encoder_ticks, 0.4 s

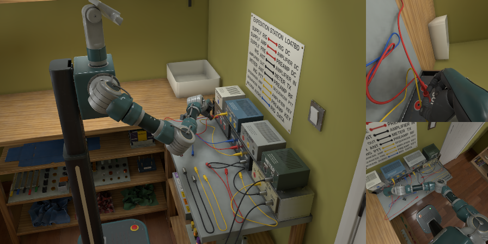R joints 53 13 -73 85 33 -42 -28, 593 173 79, 64 3 -77, 1 100 5, 3, tips 18 34 107, 18 58 109, 7 46 62, -10 43 56, -22 42 51. Torso joints 728. Base. Camera 72 -1411 1031, 19 84 -51, 97 -23 -1
2646,2193,1217,3021,2426,1573,1733,3,18,34,107,18,58,109,7,46,62,-10,43,56,-22,42,51,728,0,0,2048

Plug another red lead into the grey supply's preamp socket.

2649,2194,1215,3011,2440,1585,1723,0,18,46,100,21,45,101,7,46,61,-10,43,55,-22,42,50,728,0,0,2048
